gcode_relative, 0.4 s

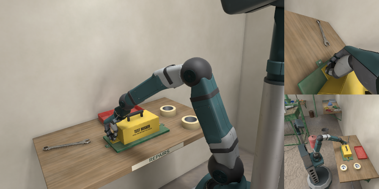R 604 -21 892, 0 0 -100, 100 -6 0, 8, tips 16 33 124, 21 57 125, 4 56 125. Base. Camera -68 630 1434, 55 -76 -34, -82 -56 -7

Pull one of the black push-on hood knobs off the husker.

G91 G1 X0.0 Y-0.4 Z11.8 A0.0 B0.0 C0.0 S0.0
M100 (thumb) 0.0 1.7 -1.0
M100 (index) -0.2 -1.2 -1.0
M100 (middle) -0.4 -1.0 -0.4
